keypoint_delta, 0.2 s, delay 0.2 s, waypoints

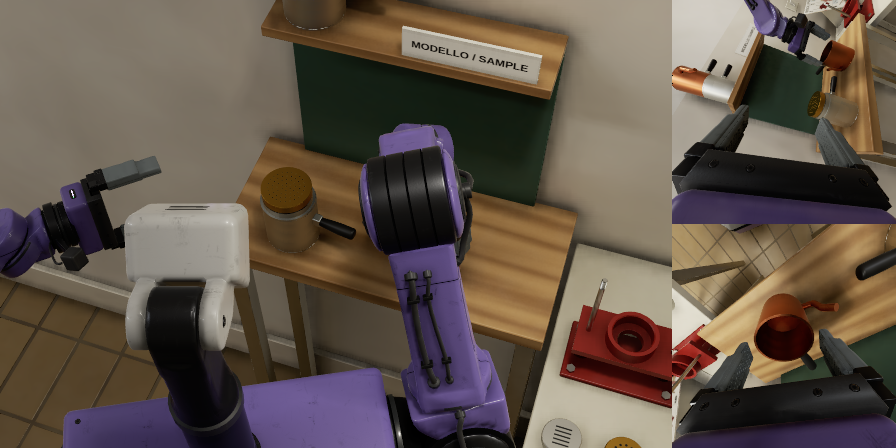R 88 1167 816, 12 98 12, -73 1 69, 94. L -298 1054 811, 92 3 38, 3 99 -14, 94. Base. Camera 1277, -4 81 58, 100 5 0

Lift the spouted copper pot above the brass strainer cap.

R504530504500500500500500500 L500499499 B500500500
